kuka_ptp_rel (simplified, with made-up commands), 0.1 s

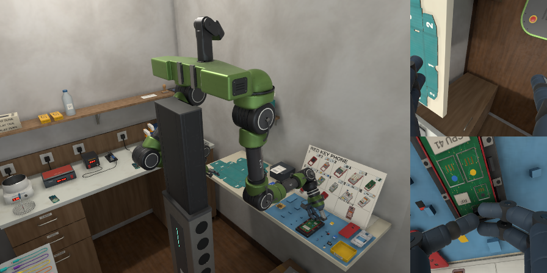R joints -3 -1 88 -43 -93 -74, 465 -284 929, 11 -7 -99, 19 98 -5, 0, tips 0 -8 129, 12 8 131, -12 5 130. L joints 8 -56 137 0 -94 0, 160 232 1010, 45 6 -89, -88 -13 -45, 126, tips 0 75 145, 12 -74 147, -12 -74 147. Torso joints 831. Base. Camera -588 -930 1931, 49 77 -41, 83 -56 -6

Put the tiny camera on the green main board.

; hold
